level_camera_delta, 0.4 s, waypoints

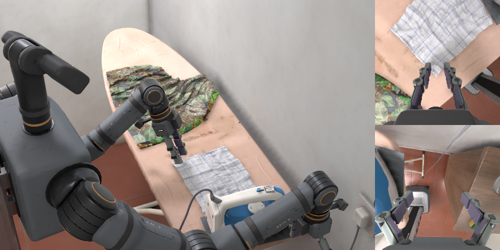R 307 1274 1029, 0 100 0, 49 0 -87, 106. L -27 1287 1414, 34 93 -13, -30 -2 -95, 31. Camera 1342, 0 64 77, 100 0 0

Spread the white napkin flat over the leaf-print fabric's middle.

R500500500500500500500 L508533499507505512500
